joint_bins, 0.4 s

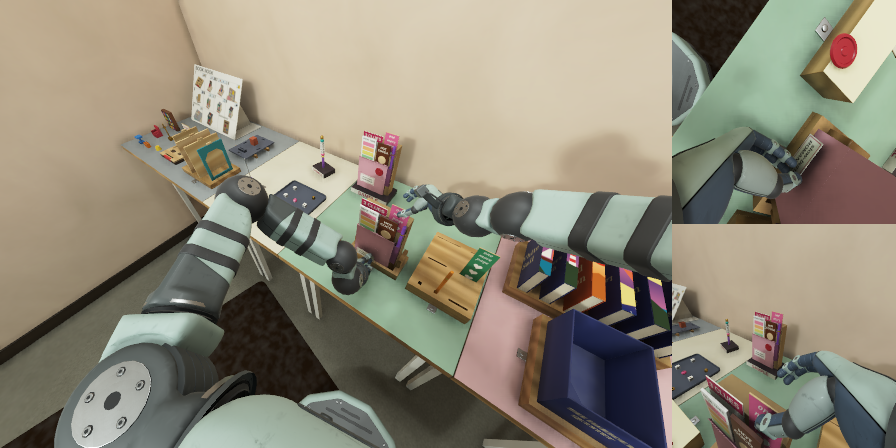R joints 134 10 36 101 7 12 22, 582 39 264, 9 66 -75, 100 -8 4, 50, tips 12 8 104, 20 70 105, 5 71 105, -9 34 55. L joints 94 25 55 112 43 49 150, 533 99 59, 96 -22 -19, 16 -14 98, 6, tips 12 -30 105, 17 -48 106, 3 -50 106, -10 -36 59. Torso joints 738. Base. Camera 127 31 672, 61 26 -75, 39 -92 0

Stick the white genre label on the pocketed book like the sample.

128 128 128 128 128 128 128 159 128 128 128 128 128 128 128 128 128 128 128 128 129 142 123 131 104 123 112 18 128 128 128 128 128 128 128 128 128 128 127 130 128 128 128 128
